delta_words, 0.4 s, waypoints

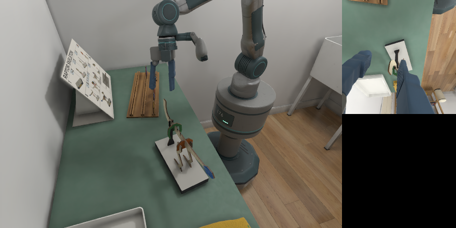R -3 404 609, 6 94 -34, 99 -11 -13, 58. Camera 649, 0 66 75, 100 0 0

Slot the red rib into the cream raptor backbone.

R left 30 down 26 away 83 cw 25 tipright 1
